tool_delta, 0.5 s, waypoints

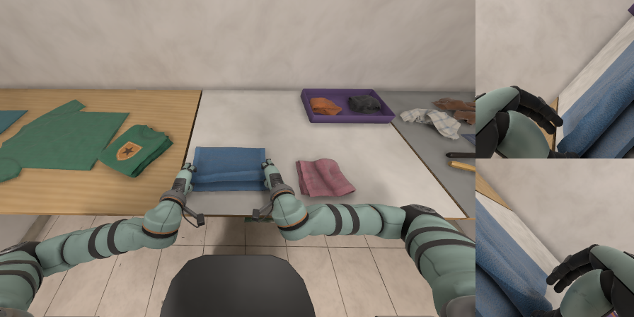R 94 471 274, -5 84 54, -9 -54 84, 33, tips 13 17 104, 18 62 105, 3 62 105. L -151 471 260, 2 84 55, -3 55 -84, 33, tips 13 -16 104, 17 -62 105, 3 -62 105. Base. Head 0 45. Camera 1328, 0 81 58, 100 0 0

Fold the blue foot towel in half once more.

R519524515500500500499t500499500i500501500m500501500 L478479514500500500499t500500500i500500500m500500500 B474480501 E500500
